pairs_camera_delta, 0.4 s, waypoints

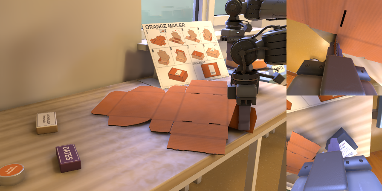R 376 -163 1252, 0 95 31, 84 -17 51, 0. L 285 83 825, 6 97 25, 23 -26 94, 7. Base. Camera 1133, 0 -95 -30

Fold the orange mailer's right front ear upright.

R: position x=-18 y=+19 z=-46 rotation rx=+0.0 ry=-17.1 rz=-5.5 grip=+1 | L: position x=-3 y=+4 z=+11 rotation rx=+1.6 ry=-1.6 rz=+1.9 grip=-7 | base forward=+0 left=+0 turn_left=+0.0
